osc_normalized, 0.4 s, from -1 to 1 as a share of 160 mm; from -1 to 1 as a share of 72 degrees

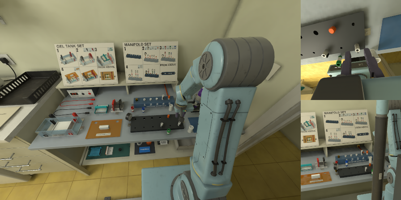R 428 -23 92, 0 0 -100, 1 -100 0, 29. Base. Head -4 44. Camera 22 179 636, 72 -5 -70, -7 -100 0

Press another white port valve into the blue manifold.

[-0.126, -0.013, -0.090, 0.000, 0.000, 0.000, 0.18, 0.000, 0.000, 0.000, 0.000, 0.000]
